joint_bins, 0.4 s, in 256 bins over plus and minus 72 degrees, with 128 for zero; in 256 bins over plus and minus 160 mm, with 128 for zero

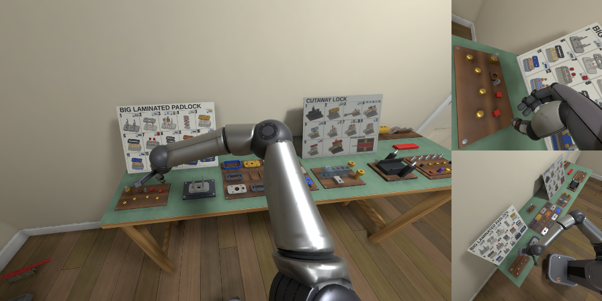R joints 119 29 54 95 -100 -47 65, 581 -39 73, -1 1 -100, 99 14 -1, 12, tips 13 27 104, 20 51 105, 5 52 105, -8 34 55. Torso joints 710. Base. Head -32 40. Camera 123 -46 543, 65 -41 -64, -53 -85 0

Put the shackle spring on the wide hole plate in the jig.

115 113 136 102 143 132 96 53 128 128 128 128 129 128 128 128 129 128 128 128 128 128 128 128 128 128
